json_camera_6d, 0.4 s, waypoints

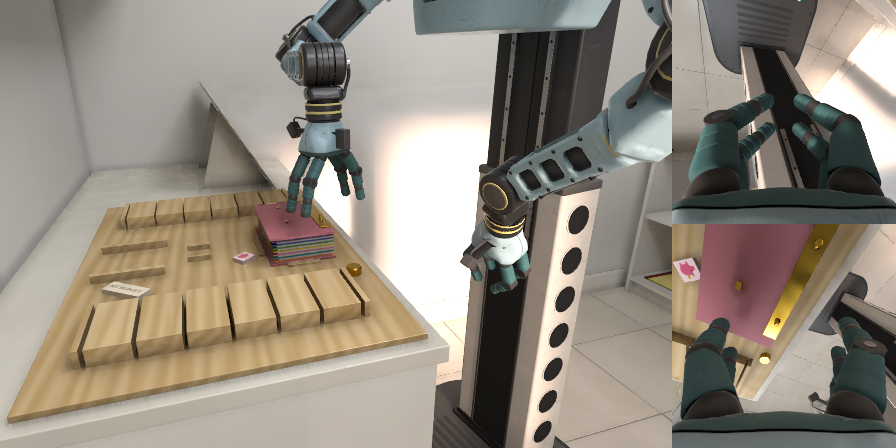R -16 -44 814, 3 94 33, 71 -25 66, 112, tips 19 -65 132, 19 65 131, -19 65 132, -19 -65 132. L 282 92 841, 13 67 73, -63 -51 58, 19, tips 19 18 131, 19 -18 131, -19 -18 131, -19 18 131. Base. Camera 1140, -2 -94 -34
{"right": {"position": [-0.016, -0.044, 0.814], "rotation": [-0.702, -0.215, 0.679, 0.712, -0.252, 0.656], "gripper": 0.112, "thumb": [0.019, -0.065, 0.132], "index": [0.019, 0.065, 0.131], "middle": [-0.019, 0.065, 0.132], "ring": [-0.019, -0.065, 0.132]}, "left": {"position": [0.282, 0.092, 0.841], "rotation": [-0.766, 0.535, -0.356, -0.630, -0.513, 0.583], "gripper": 0.019, "thumb": [0.019, 0.018, 0.131], "index": [0.019, -0.018, 0.131], "middle": [-0.019, -0.018, 0.131], "ring": [-0.019, 0.018, 0.131]}, "base": [0.000, 0.000, 0.000]}

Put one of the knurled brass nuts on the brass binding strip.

{"right": {"position": [-0.011, -0.041, 0.808], "rotation": [-0.751, -0.196, 0.631, 0.660, -0.269, 0.702], "gripper": 0.091, "thumb": [0.019, -0.053, 0.131], "index": [0.019, 0.054, 0.131], "middle": [-0.019, 0.054, 0.131], "ring": [-0.019, -0.054, 0.131]}, "left": {"position": [0.282, 0.092, 0.841], "rotation": [-0.766, 0.535, -0.356, -0.630, -0.513, 0.584], "gripper": 0.020, "thumb": [0.019, 0.018, 0.131], "index": [0.019, -0.018, 0.130], "middle": [-0.019, -0.018, 0.130], "ring": [-0.019, 0.018, 0.130]}, "base": [0.000, 0.000, 0.000]}
